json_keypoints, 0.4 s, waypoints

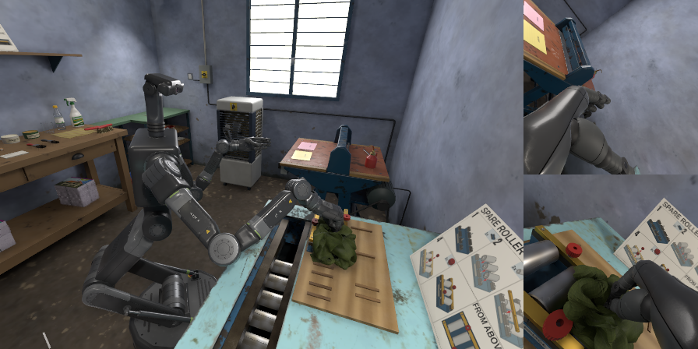R 599 -428 96, 21 -3 -98, 90 -38 21, 0, tips 13 50 123, 24 45 124, 9 55 130, -10 43 56, -22 42 51. L 523 143 259, 65 -75 10, -76 -65 4, 96, tips 15 12 123, 21 -106 124, 4 -106 125, -13 -107 122, -28 -104 102. Base. Camera 100 -1043 651, 30 86 -42, 95 -32 3
{"right": {"points": [573.5, -424.8, 213.6, 589.8, -424.6, 94.3, 607.8, -432.3, 98.5], "thumb": [13.0, 50.4, 123.0], "index": [23.5, 44.5, 123.7], "middle": [8.9, 55.4, 129.7], "ring": [-9.8, 43.1, 55.7], "little": [-21.8, 42.1, 50.8]}, "left": {"points": [444.9, 233.3, 247.1, 479.0, 105.2, 261.4, 567.0, 180.6, 256.6], "thumb": [15.0, 12.0, 123.1], "index": [21.1, -105.7, 124.2], "middle": [4.0, -106.2, 125.3], "ring": [-12.6, -106.9, 121.5], "little": [-28.1, -104.4, 102.2]}, "base": [0.0, 0.0, 0.000]}

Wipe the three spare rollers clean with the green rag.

{"right": {"points": [543.0, -454.1, 199.3, 558.1, -453.8, 79.8, 576.4, -461.6, 83.8], "thumb": [16.8, 59.8, 119.0], "index": [21.5, 40.5, 121.7], "middle": [4.8, 38.8, 121.2], "ring": [-9.9, 43.2, 55.3], "little": [-21.5, 42.2, 50.9]}, "left": {"points": [443.5, 232.7, 247.3, 477.7, 104.7, 261.8, 565.7, 180.1, 256.9]}, "base": [0.0, 0.1, 0.000]}
